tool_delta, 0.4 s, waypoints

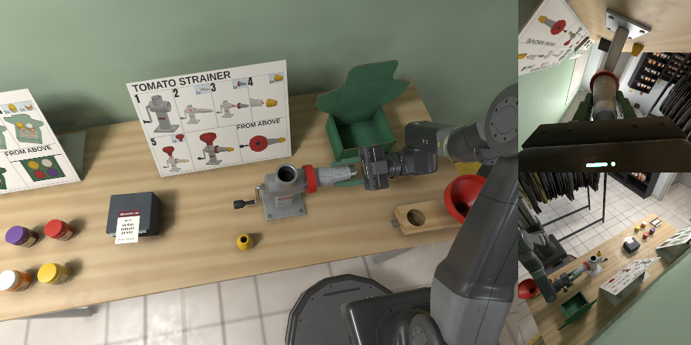R 179 695 318, -98 0 -18, 16 43 -89, 42. Base. Camera 844, -3 90 42, 100 3 0

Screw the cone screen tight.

R501500500500500513489 B500500500
